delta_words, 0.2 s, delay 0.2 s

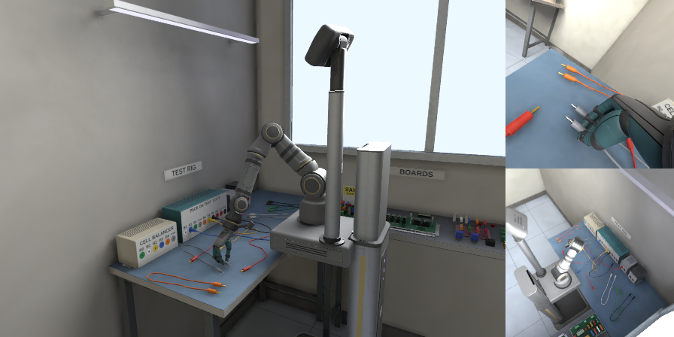R -119 601 1112, 9 99 -6, -78 3 -63, 5, tips 13 30 104, 18 47 106, 4 47 105. Base. Camera 625, 0 22 98, 100 2 0

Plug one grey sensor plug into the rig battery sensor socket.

R left 31 up 72 away 24 tipaway 3 cw 22 tipright 6 close 5t501514495i499491497m500497499 B500500500
